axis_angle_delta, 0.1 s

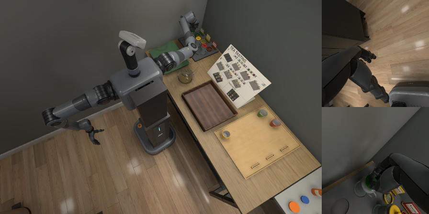R 473 -788 967, 0 -1 -100, 29 -96 1, 7, tips 17 33 124, 24 57 125, 6 56 124, -14 43 56. L 97 472 682, -15 -50 -85, 44 -80 40, 96, tips 17 13 122, 29 -106 123, 6 -107 125, -18 -107 121. Base. Camera -492 130 2000, 37 -19 -91, -53 -85 -4

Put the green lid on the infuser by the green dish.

right position: 0.0 0.0 0.0; gripper: 0.0; thumb: 0.2 1.6 -0.5; index: -0.1 -1.0 -0.4; middle: 0.0 -0.7 -0.3; ring: 0.0 -0.1 0.1
left position: 0.0 0.0 0.0
